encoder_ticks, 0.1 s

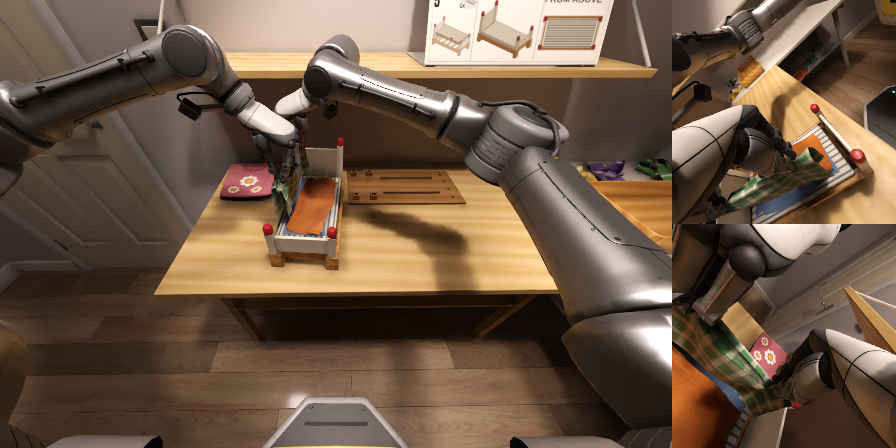R joints 90 29 -61 83 84 -59 -19, 728 116 998, 34 3 -94, 6 100 5, 0, tips 17 40 136, 26 55 136, 7 55 137, -11 51 132. L joints 82 64 -55 113 115 -71 -26, 570 123 998, 6 4 -100, 6 100 5, 0, tips 17 -41 136, 26 -53 135, 7 -54 136, -11 -51 131. Torso joints 578. Base. Head 0 45. Camera 138 2 1279, 70 0 -71, 0 -100 0
3067,2376,1355,2993,3009,1381,1828,0,17,40,136,26,55,136,7,55,137,-11,51,132,2980,2773,1427,3339,3357,1243,1754,0,17,-41,136,26,-53,135,7,-54,136,-11,-51,131,578,0,0,2048,2049,2560

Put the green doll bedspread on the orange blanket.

3040,2385,1367,3014,2996,1417,1836,0,19,60,129,23,45,132,6,47,133,-11,51,132,3000,2759,1407,3339,3338,1214,1774,0,19,-62,129,23,-43,131,6,-47,133,-11,-52,131,578,0,0,2048,2049,2560
